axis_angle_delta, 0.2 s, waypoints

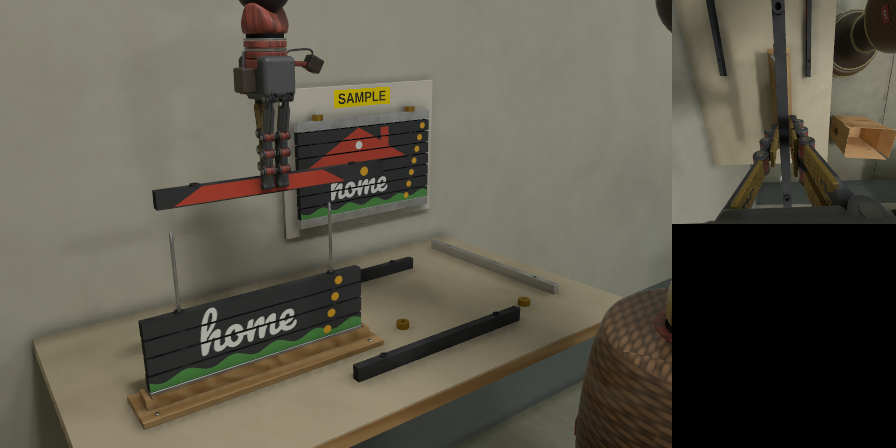R 660 156 349, 2 0 -100, -94 33 -2, 14. Base. Camera 20 820 538, 59 -76 -29, -80 -61 -2

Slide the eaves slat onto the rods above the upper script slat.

position: 1.6 1.8 -1.1; rotation: 0.33 -0.95 0.00 1.5; gripper: 0.0
